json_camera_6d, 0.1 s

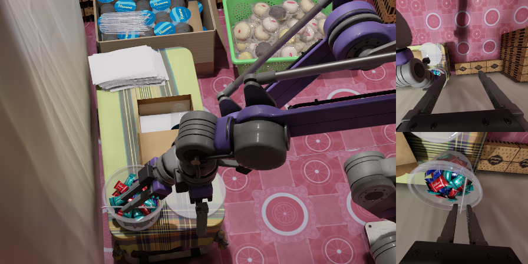R -162 160 1448, -64 51 57, 14 81 -56, 20. L -1 147 1212, -1 57 82, 16 81 -56, 80. Camera 1619, 1 -57 -82
{"right": {"position": [-0.162, 0.160, 1.448], "rotation": [0.751, 0.279, 0.598, 0.144, 0.815, -0.562], "gripper": 0.020}, "left": {"position": [-0.001, 0.147, 1.212], "rotation": [0.987, -0.126, 0.100, 0.161, 0.812, -0.561], "gripper": 0.080}}

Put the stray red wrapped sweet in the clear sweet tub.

{"right": {"position": [-0.166, 0.167, 1.458], "rotation": [0.754, 0.295, 0.587, 0.118, 0.817, -0.564], "gripper": 0.020}, "left": {"position": [-0.001, 0.147, 1.212], "rotation": [0.987, -0.126, 0.100, 0.161, 0.812, -0.561], "gripper": 0.080}}
